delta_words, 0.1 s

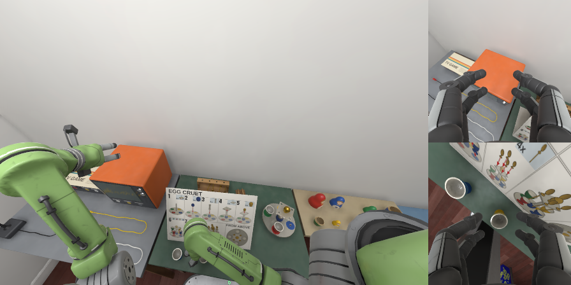R -56 770 125, 0 100 0, 80 0 60, 58, tips 18 -37 147, 18 37 147, -18 37 147, -18 -37 147. L -388 373 337, -23 64 73, 95 0 30, 46, tips 18 31 146, 18 -32 146, -18 -31 147, -18 31 146. Base. Camera 1676, 0 69 72, 100 0 0

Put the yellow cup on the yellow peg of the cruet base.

R left 1 down 18 close 1t500500500i500500500m500500500r500500500 L right 0 tipaway 0 close 1i500500500m500500500r500500500 B500500500
